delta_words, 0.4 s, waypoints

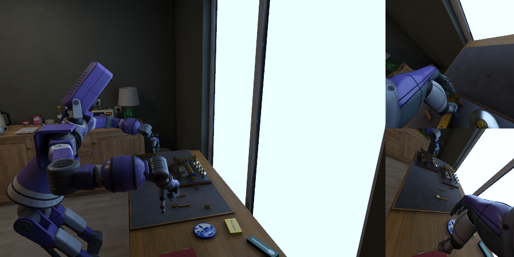R -98 543 844, 0 100 0, 30 0 95, 47, tips 15 4 124, 15 89 126, 7 43 74, -10 40 66. L -282 652 1719, 1 100 0, -28 1 -96, 21, tips 15 -25 125, 24 -61 126, 6 -60 126, -10 -40 66. Base. Camera 748, 0 27 96, 100 0 0

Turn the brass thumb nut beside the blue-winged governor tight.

R right 0 close 1t500501500i500500500m500500500r500500500 L right 0 cw 6 close 19t502472491i497515495m499510494r500500497 B500500500
